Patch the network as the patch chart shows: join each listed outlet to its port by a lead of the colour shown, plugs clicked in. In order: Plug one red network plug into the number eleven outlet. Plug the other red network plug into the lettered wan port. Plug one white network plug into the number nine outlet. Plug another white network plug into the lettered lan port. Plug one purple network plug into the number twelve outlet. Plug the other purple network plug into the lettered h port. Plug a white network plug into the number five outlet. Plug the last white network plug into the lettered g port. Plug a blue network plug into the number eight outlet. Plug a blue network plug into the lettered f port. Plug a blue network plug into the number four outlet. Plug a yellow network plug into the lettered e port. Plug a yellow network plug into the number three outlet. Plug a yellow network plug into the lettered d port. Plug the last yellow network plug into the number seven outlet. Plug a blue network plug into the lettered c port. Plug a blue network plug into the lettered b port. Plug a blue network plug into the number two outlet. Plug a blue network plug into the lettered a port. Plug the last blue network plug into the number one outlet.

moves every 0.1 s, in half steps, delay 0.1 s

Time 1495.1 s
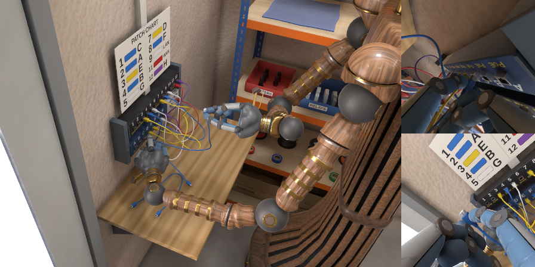C541 R517699503403503526503600499000t500521646i514501681m500476605r486501681e600744577 L460759530483499598402501483000t500467617i513500682m500507649r488500681e571744431

L500500504503498506500
L500498502500500498500
L500498502498500496500
hold
hold
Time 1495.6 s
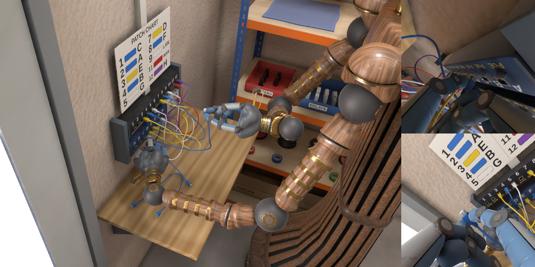C541 R517699503403503526503600499000t500521647i514501681m500476604r486501681e600744577 L459759530483498598401500483000t500467617i513499682m500507649r488500681e571744432

hold
L502498502
L504498502
L504498500500500502500
L504498500503500506500
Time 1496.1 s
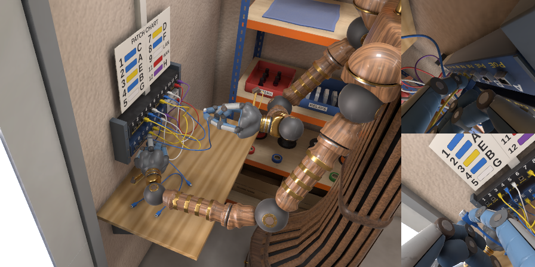C541 R517699503403503526503600499000t500521646i514501681m500476605r486501681e600744577 L460759530483499598401500483000t500466616i514500682m500507649r488501681e571744431

L504498502505498510500
L502498502503498508500
L502498502503500506500
L500496502500500500500
L498496504498500496500
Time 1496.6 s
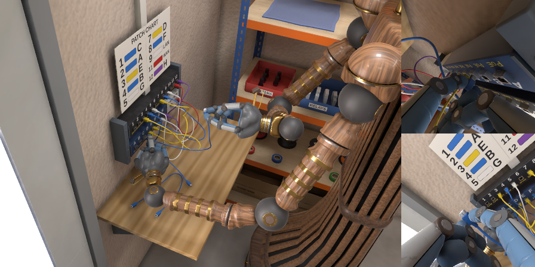C541 R517699503403503526503600499000t500521647i514501681m500476604r486501681e600744577 L460759530483495598402495482000t500467617i514500682m500507649r488501681e571745433

L498496504497500494500
L498498504
hold
hold
hold
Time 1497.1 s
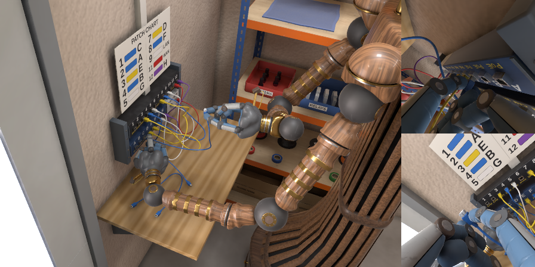C541 R518699503403503526503600499000t500521646i514501681m500476605r486501681e600744577 L459759530483497598402498483000t500466616i513498682m500507649r488499681e570744432

hold
L502498504
hold
L504496502
hold
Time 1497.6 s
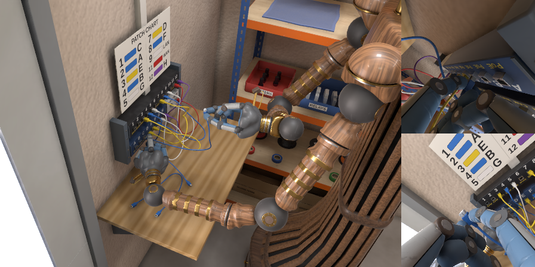C541 R517699503403503526503600499000t500521647i514501681m500476604r486501681e600744577 L459759530483497598402498483000t500467617i513498682m500507649r488500681e571744432

hold
L504498502
L504496502
L504496502500500502500
hold
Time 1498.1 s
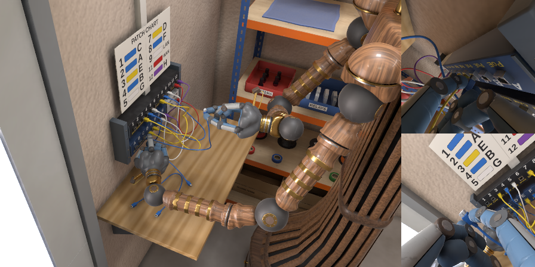C541 R517699503403503526503600499000t500521646i514501681m500476605r486501681e600744577 L460759530483497598402497482000t500467617i513499682m500507649r488501681e571744432

hold
L502496502500500502500
hold
L500498502502500502500
L500498502502500504500
L500498504t500499505i496502497r504498497
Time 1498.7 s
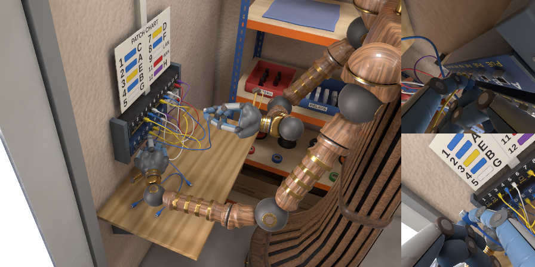C541 R517699503403503526503600499000t500521647i514501681m500476604r486501681e600744577 L459759530483496598402496483000t500467617i513499682m500507649r488501681e571744433

L498498504i497503497r503497497
Li496504497r503497497
L500498502i493506495r507498495
Lt500499503i488508493r510499494
Lt500500503i485509492r513500494
